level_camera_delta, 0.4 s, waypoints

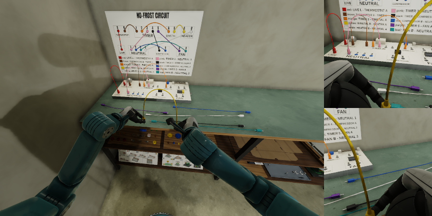R 71 392 314, -45 75 48, 73 0 68, 0, tips 15 37 125, 16 58 126, 7 45 63. L -96 392 357, 61 75 25, 38 0 -93, 0, tips 16 -36 125, 16 -59 126, 6 -44 64. Base. Camera 525, 0 66 75, 100 0 0

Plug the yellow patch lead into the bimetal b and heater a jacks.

R489500500506507505500t502515495i503482493m500500500 L511500497502495493501t501493498i501508498m500500500 B501500500
